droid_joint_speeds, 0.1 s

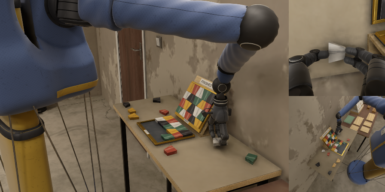R joints 78 66 -108 110 -64 -15 77, 590 -457 28, 0 0 -100, 57 82 0, 41, tips 0 -33 159, 15 31 160, -15 31 160. Torso joints 842. Base. Camera -412 -1162 669, 60 73 -33, 76 -64 -4

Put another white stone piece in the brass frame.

[0.02, 0.00, 0.14, 0.18, -0.29, 0.03, -0.30, 0.83, 0.000, 0.000, 0.000, 0.000, 0.000, 0.000, 0.000, 0.000, 0.000, -0.002, 0.000, 0.000, 0.00]
